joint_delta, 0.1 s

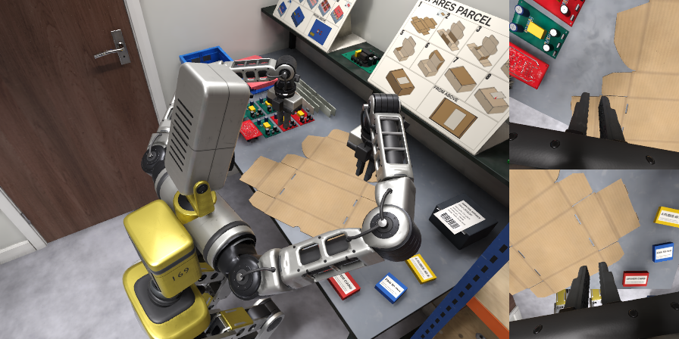R joints 131 35 -105 84 -58 103 -135, 444 -179 213, -1 0 -100, 6 -100 0, 15. L joints 117 36 -101 83 -69 99 -123, 484 189 137, 0 0 -100, 18 -98 0, 15. Torso joints 231. Base. Camera -149 -515 876, 41 57 -71, 80 -60 -3

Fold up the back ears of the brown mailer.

R450489480461462460444486 L469527481576477439582485 B500500500
